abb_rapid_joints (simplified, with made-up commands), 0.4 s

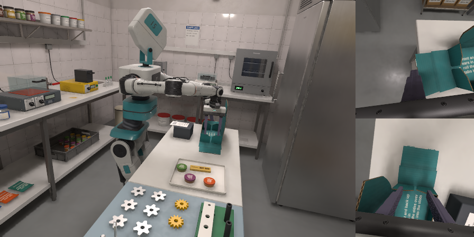R joints 98 25 -102 76 -82 82 138, 548 -143 72, 2 0 -100, -100 -2 -2, 69. L joints 67 50 -69 101 -110 75 50, 541 208 37, 31 -19 -93, -1 -98 20, 0. Torso joints 384. Base. Camera 534 -1377 566, -15 93 -33, 98 19 7
T_ROB_R: MoveAbsJ [97.6,25.3,-102.4,75.8,-81.7,82.4,138.4], v10, fine, tool0;
T_ROB_R: g_MoveTo 68.6;
T_ROB_L: MoveAbsJ [67.3,49.9,-69.4,101.3,-109.6,75.1,49.8], v10, fine, tool0;
T_ROB_L: g_MoveTo 0.0;
Set_torso [384.0];
Set_base [0.0,0.0,0.0];

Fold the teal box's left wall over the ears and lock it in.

T_ROB_R: MoveAbsJ [95.9,24.7,-102.9,74.5,-81.7,81.4,137.3], v30, fine, tool0;
T_ROB_R: g_MoveTo 69.5;
T_ROB_L: MoveAbsJ [78.6,37.5,-72.3,99.8,-113.2,93.8,58.8], v200, fine, tool0;
T_ROB_L: g_MoveTo 0.3;
Set_torso [382.9];
